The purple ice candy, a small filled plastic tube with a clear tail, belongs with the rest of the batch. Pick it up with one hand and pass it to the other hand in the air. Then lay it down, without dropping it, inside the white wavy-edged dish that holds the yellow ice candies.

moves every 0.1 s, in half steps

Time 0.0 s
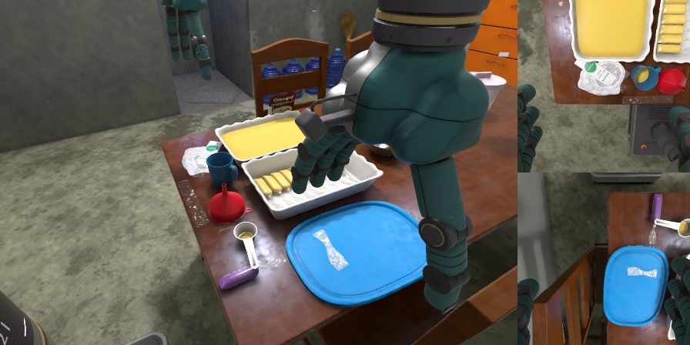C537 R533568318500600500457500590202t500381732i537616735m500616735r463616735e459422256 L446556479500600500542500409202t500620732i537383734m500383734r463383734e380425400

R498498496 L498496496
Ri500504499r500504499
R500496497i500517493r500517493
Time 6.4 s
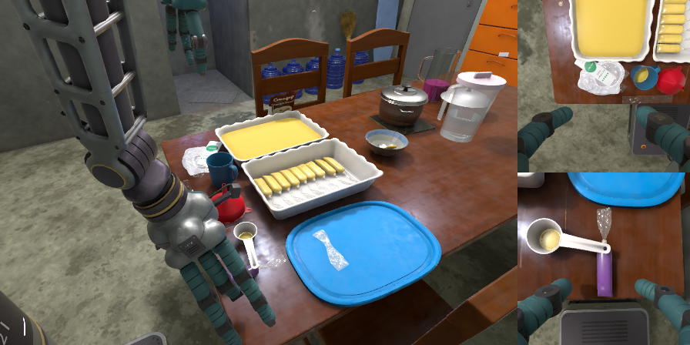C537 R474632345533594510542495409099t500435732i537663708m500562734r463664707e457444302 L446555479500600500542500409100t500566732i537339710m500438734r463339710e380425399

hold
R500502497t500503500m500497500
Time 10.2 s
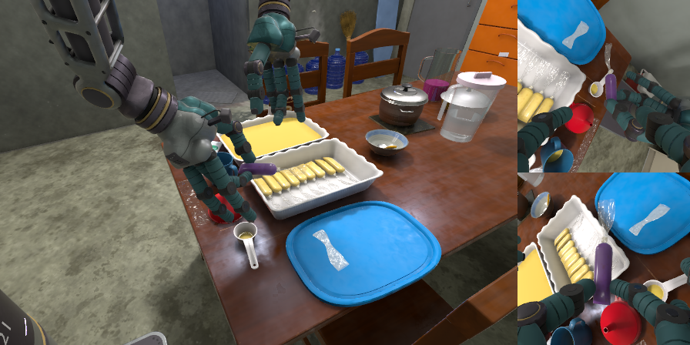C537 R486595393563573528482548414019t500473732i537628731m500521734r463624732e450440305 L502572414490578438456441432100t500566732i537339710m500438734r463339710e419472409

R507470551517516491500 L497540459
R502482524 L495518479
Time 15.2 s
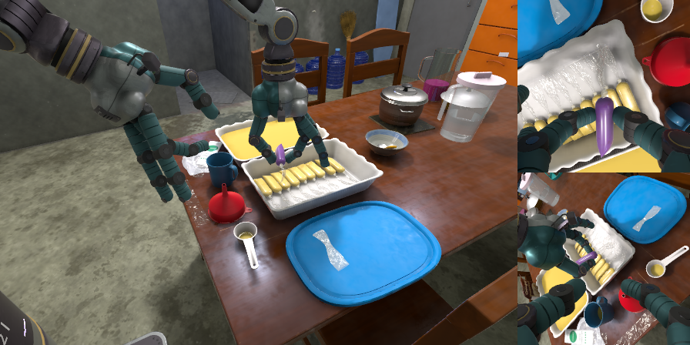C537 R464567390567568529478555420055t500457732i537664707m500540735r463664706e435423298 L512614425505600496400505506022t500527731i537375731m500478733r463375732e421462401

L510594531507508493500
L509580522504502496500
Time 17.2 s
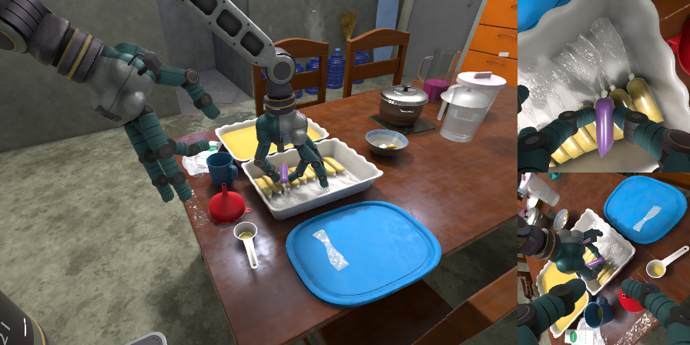C537 R464567390567568529478555420055t500457732i537664707m500540735r463664707e435423298 L515635429507600499401507510022t500527731i537375731m500478733r463375732e424478408

L500508497
L499506499
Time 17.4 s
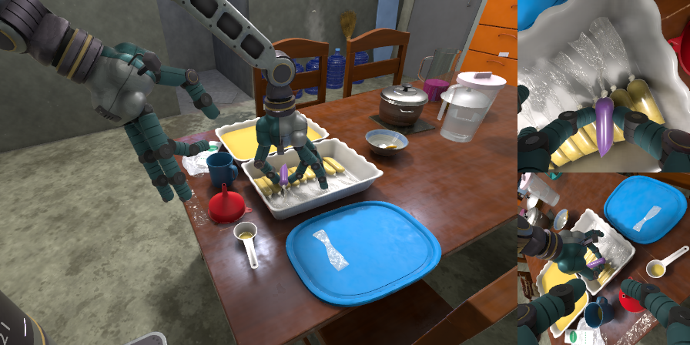C537 R464567390567568529478555420055t500457732i537664707m500540735r463664707e435423298 L515636429507600499401507510022t500527731i537375731m500478733r463375733e424479408

L497506497
L499506499
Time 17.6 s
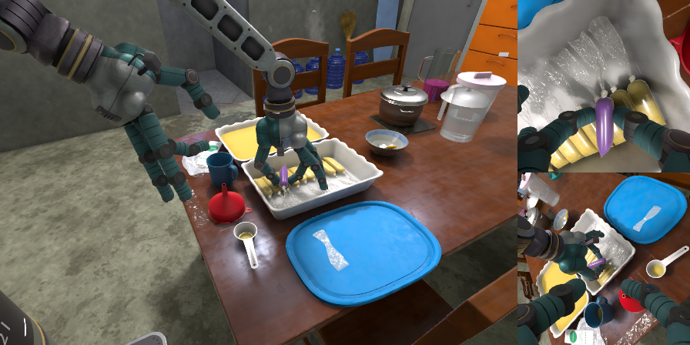C537 R464567390567568529478555420055t500457732i537664707m500540735r463664707e435423298 L515637429507600499401507510022t500527731i537375731m500478733r463375733e424480408

L500506497e500522508
L500494497e501508501
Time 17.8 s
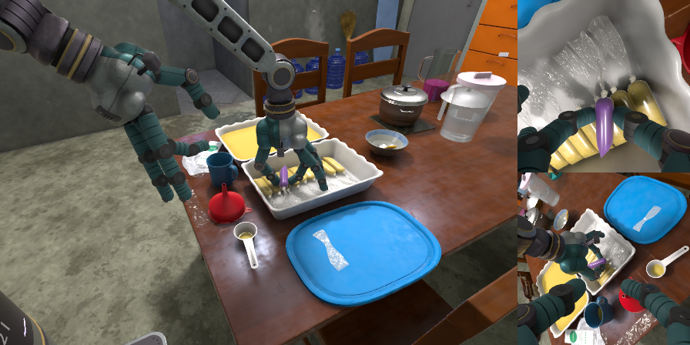C537 R464567390567568529478555420055t500457732i537664707m500540735r463664707e435423298 L515638429507600499401507510022t500527731i537375731m500477733r463375733e424481409

L497490497e504500496
hold
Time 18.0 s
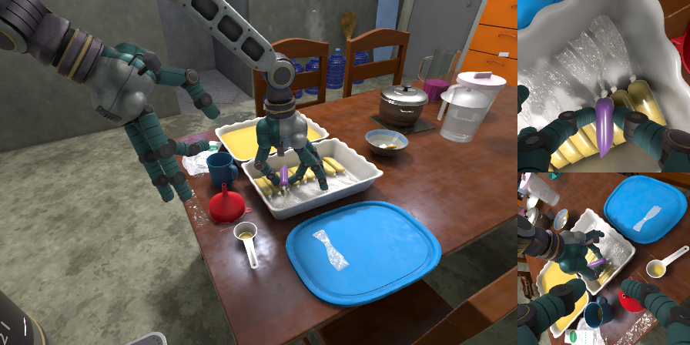C537 R464567390567568529478555420055t500457732i537664707m500540735r463664707e435423298 L515637429507600499401507510022t500527731i537375731m500478733r463375732e424480408

hold
hold
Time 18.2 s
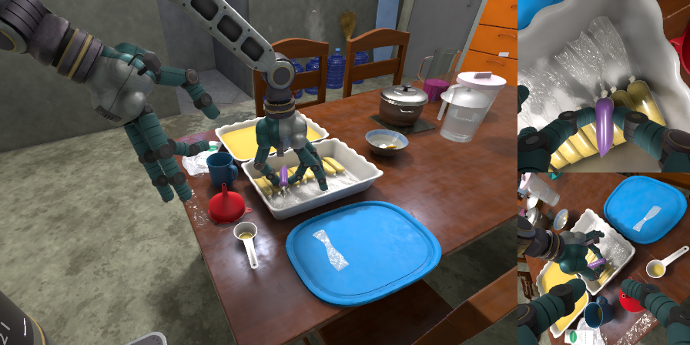C537 R464567390567568529478555420055t500457732i537664707m500540735r463664707e435423298 L515637429507600500401507510022t500527731i537375731m500478733r463375732e424480408

hold
L500494497t500486495i500497499m500520492r500497498
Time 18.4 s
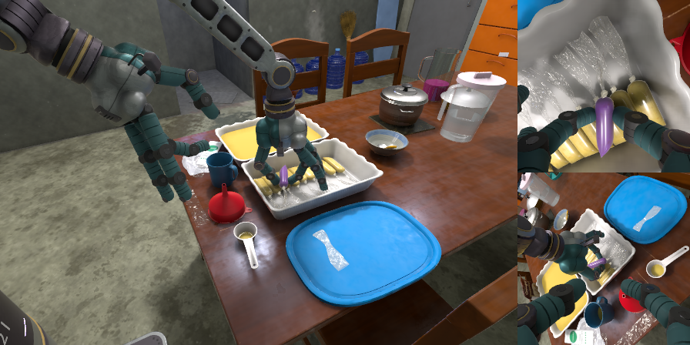C537 R464567390567568529478555420055t500457732i537664707m500540735r463664707e435423298 L515637429507600499401507510022t500527731i537375731m500477733r463375732e424480408

L500492497t500495498i500483491m500508497r500482490
L499490499t500505500i500471483m500495500r500478487
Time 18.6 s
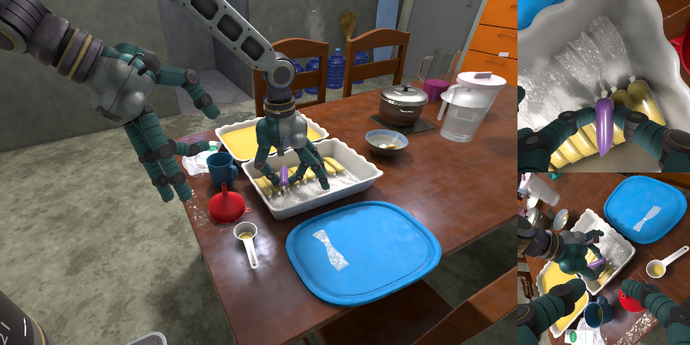C537 R464567390567568529478555420055t500457732i537664707m500540735r463664707e435423298 L515637429507600499401507510023t500528731i537365727m500477733r463365727e424480408

L499486499t500508501i500472482m500490502r500467478
L499470499t500508501i500480485m500489502
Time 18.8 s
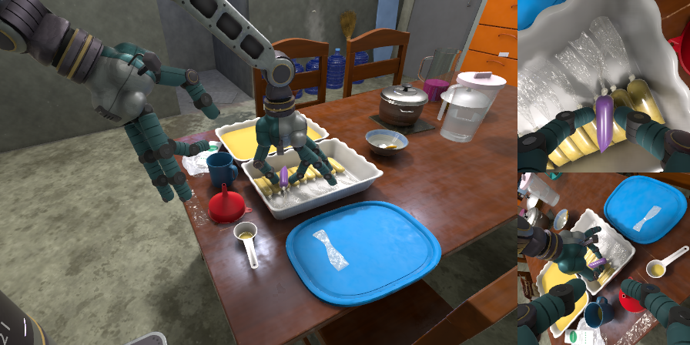C537 R464567390567568529478555420055t500457732i537664707m500540735r463664707e435423298 L515636429507600500401507510033t500532731i537346715m500471734r463346715e424479408

L498448496i500487489r500484487
L498424496t500502500m500498500
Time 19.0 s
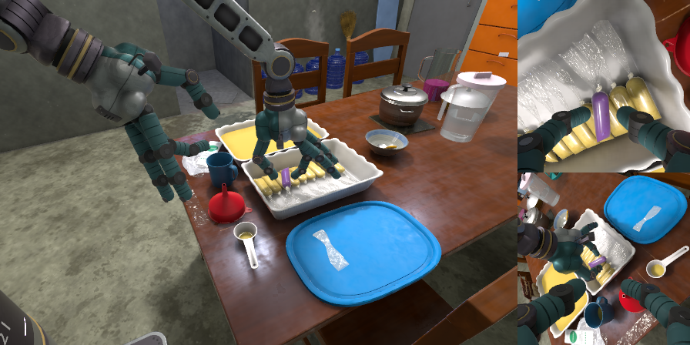C537 R464567390567568529478555420055t500457732i537664707m500540735r463664707e435423298 L515630429507600500401507510041t500535732i537339709m500466735r463338708e422475408

L497410494
L493402493i500498499
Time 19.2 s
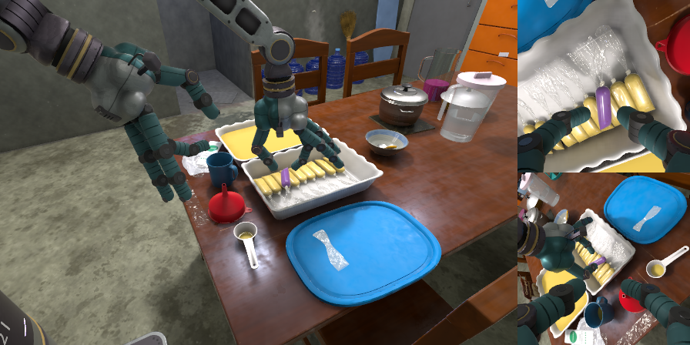C537 R464567390567568529478555420055t500457732i537664707m500540735r463664707e435423298 L514620429508600500401508510041t500535732i537337706m500467735r463336707e420469407

L488402489
L484404485
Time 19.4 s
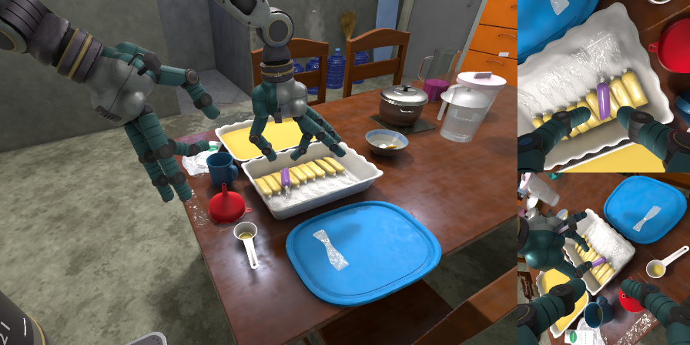C537 R464567390567568528478555420055t500457732i537664707m500540735r463664707e435423298 L513610428508600500401508510041t500535732i537335706m500467735r463336706e417461406

L484408482
L484422482
